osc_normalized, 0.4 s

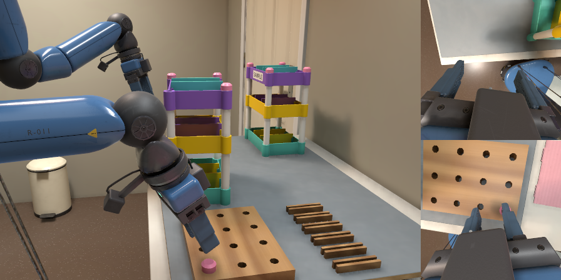R 428 -202 79, 41 7 -91, 15 -99 -1, 40. L 446 397 197, 27 -11 -96, -39 -92 0, 94. Base. Camera 272 -682 394, 32 90 -29, 94 -33 0

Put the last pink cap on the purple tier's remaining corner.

[0.011, -0.141, -0.019, 0.000, 0.000, 0.000, 0.15, 0.000, 0.000, 0.000, 0.000, 0.000, 0.000, -1.00, 0.000, 0.000, 0.000]
